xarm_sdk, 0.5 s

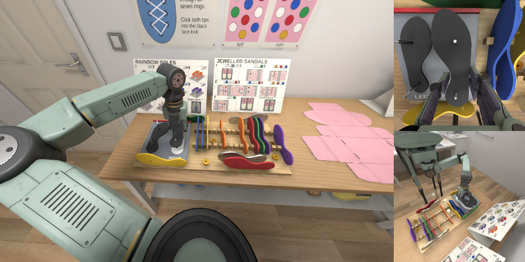R 637 105 83, 0 0 -100, 0 -100 0, 42. Base. Head 3 45. Camera 237 4 496, 71 4 -71, 5 -100 0
arm.set_servo_cartesian([636.9, 104.7, 82.9, -179.9, -0.2, -0.1])
arm.set_gripper_position(298)
base.move(0.0, 0.0, 0.0)
head.move(2.9, 45.0)

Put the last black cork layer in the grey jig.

arm.set_servo_cartesian([637.0, 105.8, 41.9, -180.0, -0.3, -0.2])
arm.set_gripper_position(235)
base.move(-0.1, 0.2, 0.0)
